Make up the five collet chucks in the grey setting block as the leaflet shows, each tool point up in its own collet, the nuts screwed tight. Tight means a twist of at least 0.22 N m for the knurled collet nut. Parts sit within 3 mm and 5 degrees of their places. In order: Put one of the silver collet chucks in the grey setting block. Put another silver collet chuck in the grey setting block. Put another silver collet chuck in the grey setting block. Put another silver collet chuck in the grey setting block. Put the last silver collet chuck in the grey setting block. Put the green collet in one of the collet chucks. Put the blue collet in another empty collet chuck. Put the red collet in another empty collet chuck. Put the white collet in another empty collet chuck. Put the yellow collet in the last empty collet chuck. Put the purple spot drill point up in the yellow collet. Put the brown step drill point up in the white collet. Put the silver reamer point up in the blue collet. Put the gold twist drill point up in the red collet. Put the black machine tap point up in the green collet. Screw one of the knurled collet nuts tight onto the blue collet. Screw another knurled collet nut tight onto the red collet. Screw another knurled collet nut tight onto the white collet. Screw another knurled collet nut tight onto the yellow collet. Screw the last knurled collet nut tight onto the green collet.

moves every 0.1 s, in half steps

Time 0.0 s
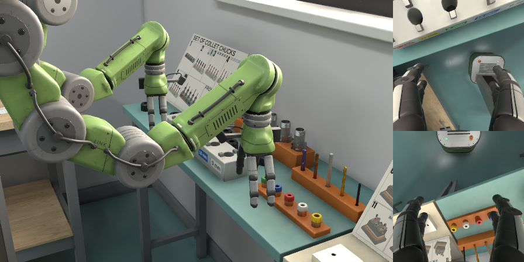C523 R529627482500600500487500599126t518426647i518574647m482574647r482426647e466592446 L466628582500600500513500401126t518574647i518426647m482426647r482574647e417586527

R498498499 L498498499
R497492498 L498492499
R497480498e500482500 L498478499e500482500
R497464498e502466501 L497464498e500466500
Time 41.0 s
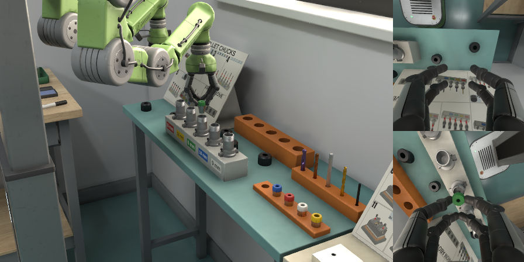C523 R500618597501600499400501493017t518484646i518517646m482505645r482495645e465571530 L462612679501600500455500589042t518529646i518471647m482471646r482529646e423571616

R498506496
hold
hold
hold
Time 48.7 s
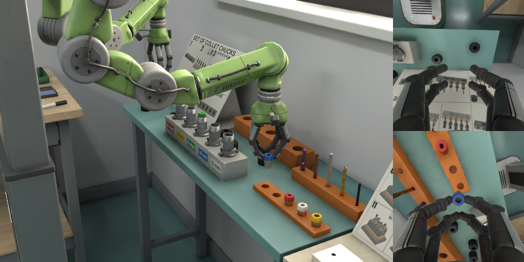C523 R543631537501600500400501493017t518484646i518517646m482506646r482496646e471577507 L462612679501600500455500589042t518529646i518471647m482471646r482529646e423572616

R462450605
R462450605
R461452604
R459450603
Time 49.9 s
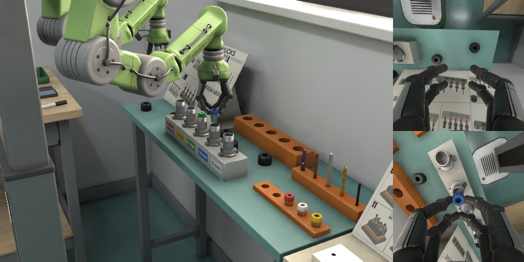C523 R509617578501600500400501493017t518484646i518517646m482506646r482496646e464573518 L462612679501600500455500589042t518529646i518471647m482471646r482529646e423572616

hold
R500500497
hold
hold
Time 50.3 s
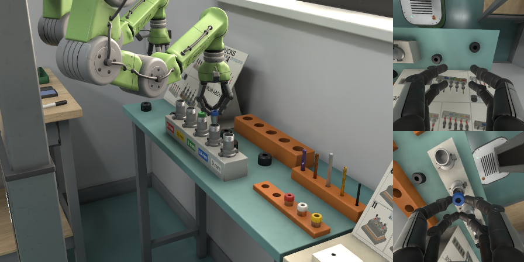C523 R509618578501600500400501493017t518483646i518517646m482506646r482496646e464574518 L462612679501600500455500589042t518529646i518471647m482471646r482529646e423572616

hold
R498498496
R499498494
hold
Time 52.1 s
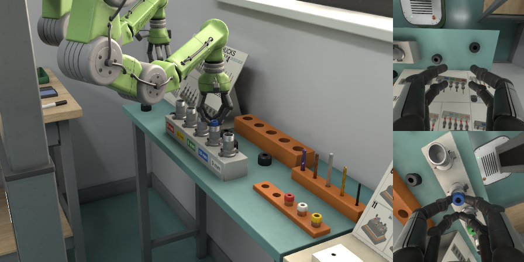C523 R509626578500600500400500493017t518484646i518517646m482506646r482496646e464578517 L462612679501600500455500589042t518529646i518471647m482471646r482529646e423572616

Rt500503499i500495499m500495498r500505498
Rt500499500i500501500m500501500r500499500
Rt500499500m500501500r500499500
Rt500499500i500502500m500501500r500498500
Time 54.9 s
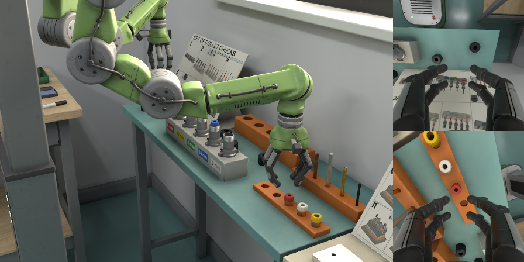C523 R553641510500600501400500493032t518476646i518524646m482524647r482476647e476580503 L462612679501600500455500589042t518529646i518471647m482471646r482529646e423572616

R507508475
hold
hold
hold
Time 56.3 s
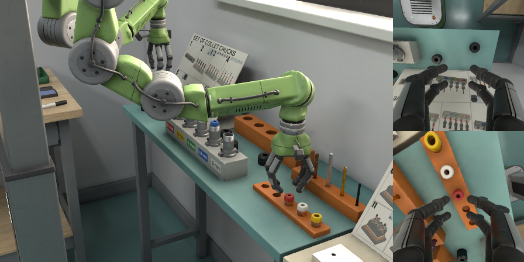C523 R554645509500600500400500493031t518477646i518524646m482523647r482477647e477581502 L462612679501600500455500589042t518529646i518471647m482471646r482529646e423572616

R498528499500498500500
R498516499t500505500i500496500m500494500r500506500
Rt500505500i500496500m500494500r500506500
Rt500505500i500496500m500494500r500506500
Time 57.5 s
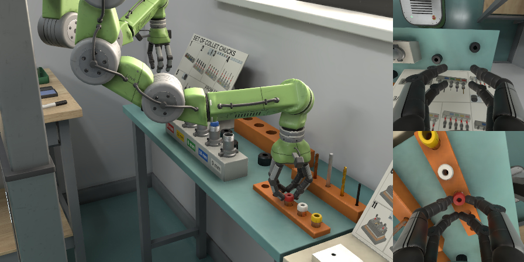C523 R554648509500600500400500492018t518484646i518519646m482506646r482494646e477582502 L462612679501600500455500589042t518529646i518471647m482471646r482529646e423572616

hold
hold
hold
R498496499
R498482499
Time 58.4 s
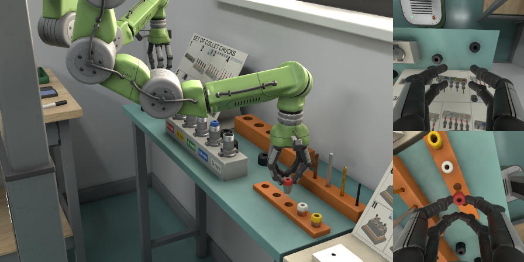C523 R553637513501600500400501492017t518485646i518518646m482505645r482495645e476579503 L462612679501600500455500589042t518529646i518471647m482471646r482529646e423572616

R460450599
R455466612
R454472616
R452474618
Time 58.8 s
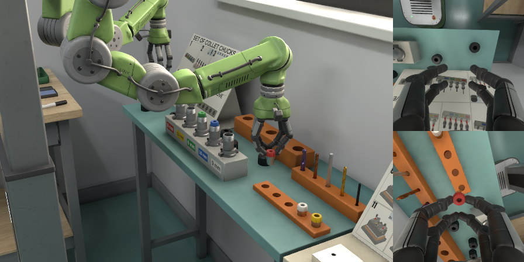C523 R544628535501600499400501492017t518485646i518518646m482505645r482495645e472577508 L462612679501600500455500589042t518529646i518471647m482471646r482529646e423572616

R452476615
R452474615
R451474617
R449474616
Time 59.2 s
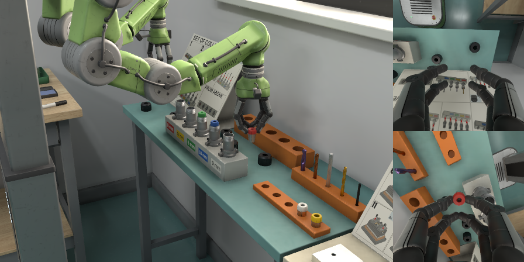C523 R534623560501600499400501492017t518485646i518518646m482505645r482495645e472576516 L462612679501600500455500589042t518529646i518471647m482471646r482529646e423572616

R446474613
R439474610
R430474605
R425474598
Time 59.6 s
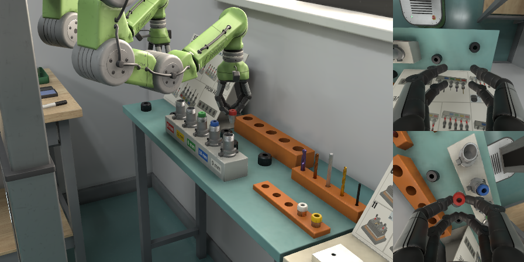C523 R523618581501600499400500492017t518485646i518518646m482505645r482495645e473573527 L462612679501600500455500589042t518529646i518471647m482471646r482529646e423572616

R421472596
R420472595
R419472596
R419474596
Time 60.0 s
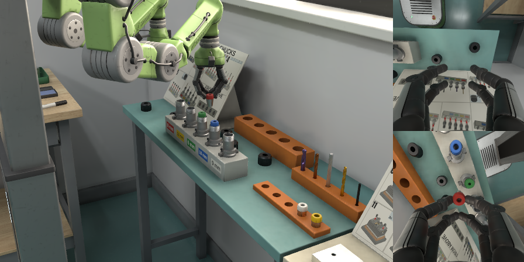C523 R507613602501600499400501492017t518485646i518518646m482505645r482495645e470570539 L462612679501600500455500589042t518529646i518471647m482471646r482529646e423572616

R420474595
R418476593
R421482590
R436510574
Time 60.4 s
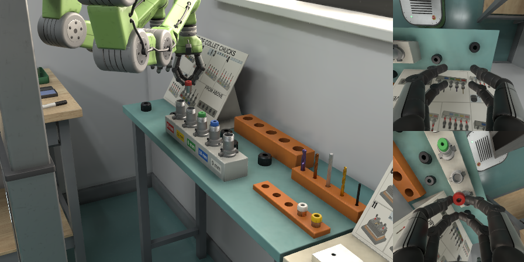C523 R488608625501600499400500492017t518485646i518518646m482505645r482495645e466564554 L462612679501600500455500589042t518529646i518471647m482471646r482529646e423572616

R453538552
R473548527
R491538508
R498522499
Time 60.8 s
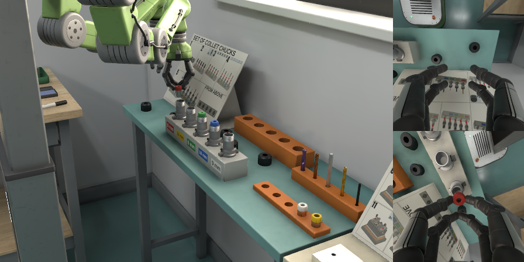C523 R481617633500600499400500492017t518485646i518518646m482505645r482495645e464566559 L462612679501600500455500589042t518529646i518471647m482471646r482529646e423572616

hold
hold
hold
R502510497
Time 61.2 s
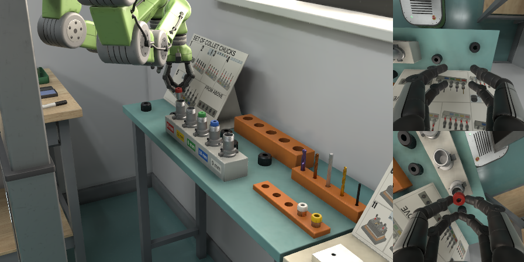C523 R481618633500600500400500492017t518485646i518518646m482505645r482495645e464566559 L462612679501600500455500589042t518529646i518471647m482471646r482529646e423572616

R505520497
R504524498
R501524498
R500522497
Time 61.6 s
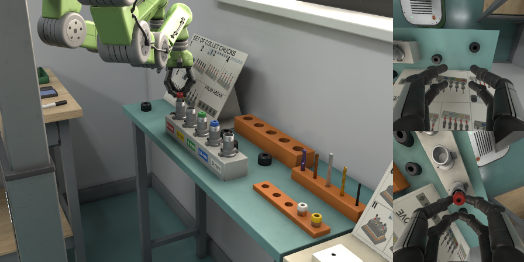C523 R482623634500600500400500492017t518485646i518518646m482505645r482495645e464568559 L462612679501600500455500589042t518529646i518471647m482471646r482529646e423572616

R498518496
R498510496
hold
hold
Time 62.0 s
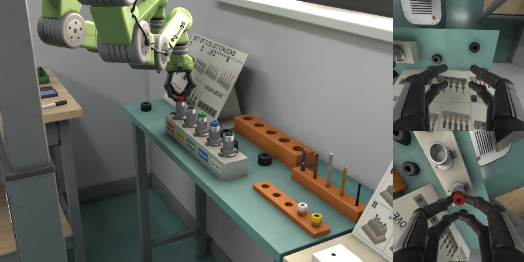C523 R482626634500600500400500492017t518485646i518518646m482505645r482495645e464569558 L462612679501600500455500589042t518529646i518471647m482471646r482529646e423572616

Rt500507498i500490497m500491496r500509496
Rt500501500i500500501m500499500r500501500
Rt500499500i500501500m500501500r500499500
Rt500498500i500501500m500501500r500499500
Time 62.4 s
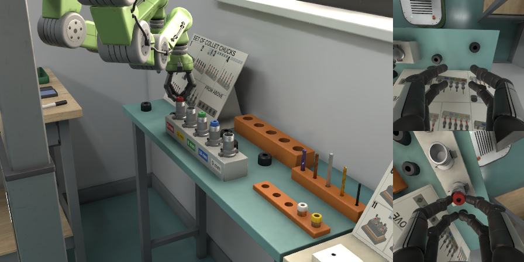C523 R482626633500600500400500492020t518484647i518520647m482507646r482493646e464569558 L462612679501600500455500589042t518529646i518471647m482471646r482529646e423572616

Rt500498499i500502499m500502499r500498499
Rt500498499i500503499m500502499r500498499
Rt500491500i500508500m500513500r500487500
Rt500490500i500506500m500515501r500485501
R500498497t500494500i500503500m500513501r500487501
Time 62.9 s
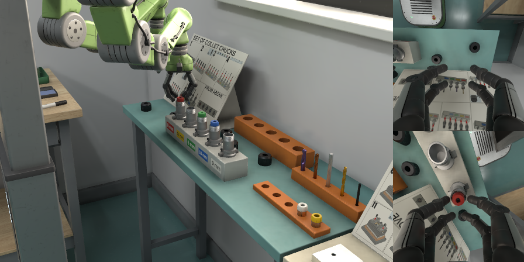C523 R482626633500600500400500492035t518475646i518526646m482517646r482483646e464569558 L462612679501600500455500589042t518529646i518471647m482471646r482529646e423572616

Rt500501501i500499501
R500490497i500497500
R500474497t500502500i500498500
R503448492
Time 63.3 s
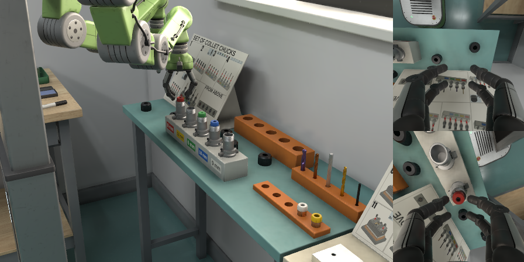C523 R482624633500600500400500492033t518476647i518524647m482523646r482477646e464569558 L462612679501600500455500589042t518529646i518471647m482471646r482529646e423572616

R508420486
R523420465
R544444438
R561478416
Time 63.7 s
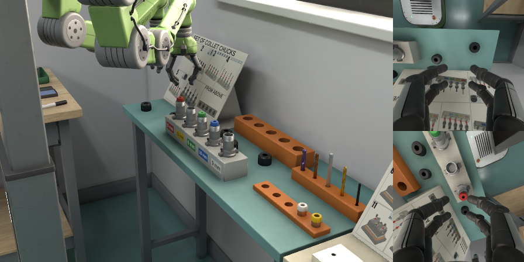C523 R487609627501600501400501492033t518476646i518524646m482523646r482477646e466566554 L462613679501600500455501589042t518529646i518471647m482471646r482529646e423572616

R570506405
R575522399
R576526397
R577526400
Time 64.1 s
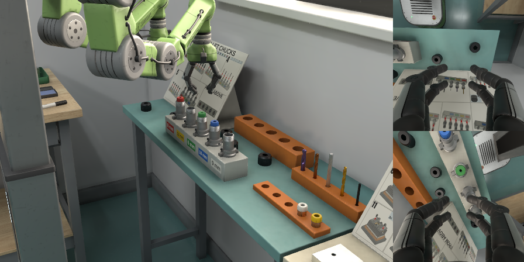C523 R503612607500600501400500492033t518476646i518524646m482523646r482477646e470571539 L462612679501600500455500589042t518529646i518471647m482471646r482529646e423572616

R577526400
R576526397
R576526397
R575526396
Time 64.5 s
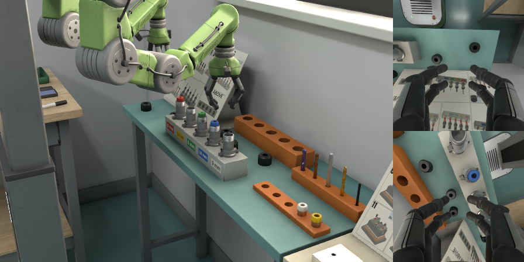C523 R519618586500600501400500492033t518476646i518524646m482523646r482477646e473575527 L462612679501600500455501589042t518529646i518471647m482471646r482529646e423572616

R570526395
R564526393
R558526388
R551524384
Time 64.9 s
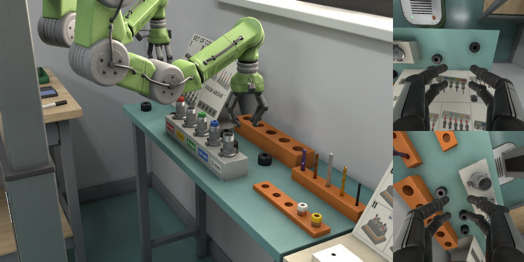C523 R534623564500600501400500492033t518476646i518524646m482523646r482477646e474578518 L462612679501600500455501589042t518529646i518471647m482471646r482529646e423572616

R546524381
R545526382e499504463
R545526382e502502468
R545526382e508502471
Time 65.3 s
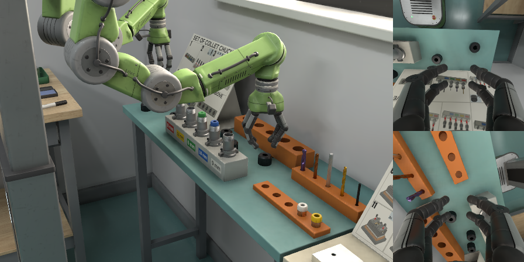C523 R544629539500600501400500492033t518476646i518524646m482523646r482477646e473579509 L462612679501600500455500589042t518529646i518471647m482471646r482529646e423571616

R545526382
R545524382
R543524384
R541524387
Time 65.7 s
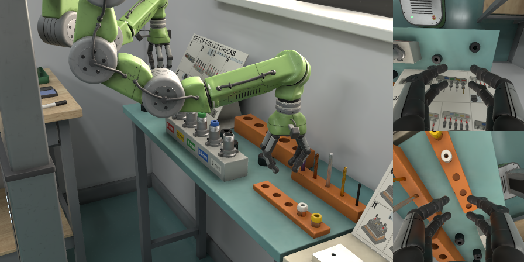C523 R553634514500600501400500492033t518476646i518524646m482523646r482477646e477580504 L462612679501600500455500589042t518529646i518471647m482471646r482529646e423571616

R538524397
R529526421
R516530454
R506524482
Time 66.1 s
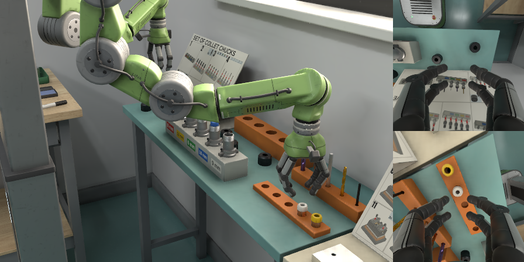C523 R560640498500600501400500492033t518476646i518524646m482523646r482477646e483580499 L462612679501600500455500589042t518529646i518471647m482471646r482529646e423571616

R501510496
hold
hold
hold
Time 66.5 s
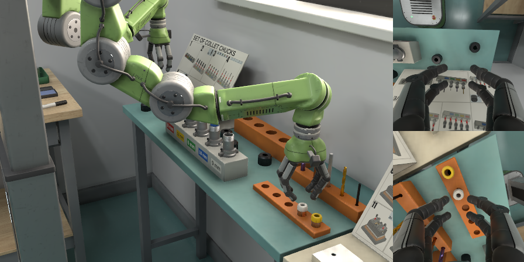C523 R560642497500600500400500492033t518476646i518524646m482523646r482477646e483581499 L462612679501600500455500589042t518529646i518471647m482471646r482529646e423571616

R498512499
R497526500t500502500i500498500m500498500r500502500
R497532500t500504500i500495500m500496500r500504500
R498528499t500504500m500496500r500504500
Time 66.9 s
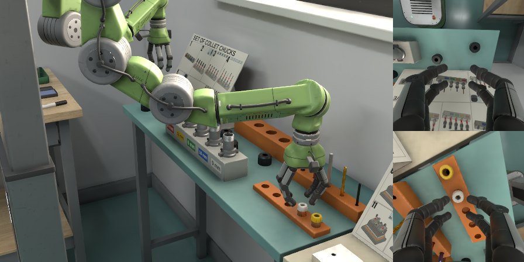C523 R560646497500600500400500492029t518477646i518523646m482522646r482478646e483582499 L462612679501600500455500589042t518529646i518471647m482471646r482529646e423571616

R498516499t500504500i500495500m500496500r500504500
Rt500504500i500495500m500496500r500504500
Rt500504500i500495500m500496500r500504500
Rt500502500i500500501m500496500r500504500
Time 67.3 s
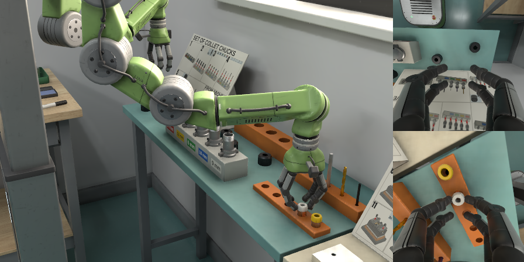C523 R560648497500600500400500492020t518482647i518518647m482517646r482483646e483583499 L462612679501600500455500589042t518529646i518471647m482471646r482529646e423571616

Rt500499500i500501500m500496500r500504500
Rm500496500r500504500
Rm500496500r500504500
Rm500496500r500504500
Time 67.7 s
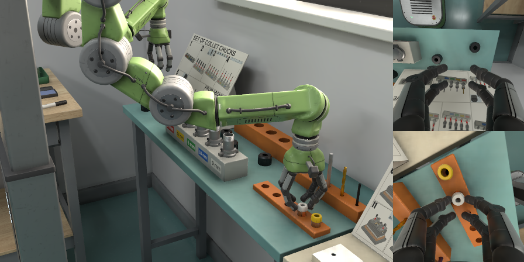C523 R560648497500600500400500492022t518480647i518519647m482513646r482487646e483583499 L462612679501600500455500589042t518529646i518471647m482471646r482529646e423571616

Rm500496500r500505500
Rm500496500r500505500
Rm500495500r500505500
Rm500495500r500505500
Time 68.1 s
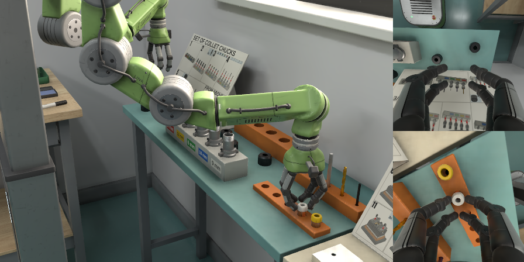C523 R560648497500600500400500492022t518480647i518519647m482508646r482493647e482583499 L462612679501600500455500589042t518529646i518471647m482471646r482529646e423571616

Rt500503499i500496499m500498499r500503499
Rt500508497i500488496m500490495r500510495
Rt500505500i500495500m500497500r500503500
Rt500504499i500494498m500493497r500507497
Rt500509497i500487495m500486494r500514494
Rt500513494i500479491m500480489r500521489
R498498499i500480491r500520489
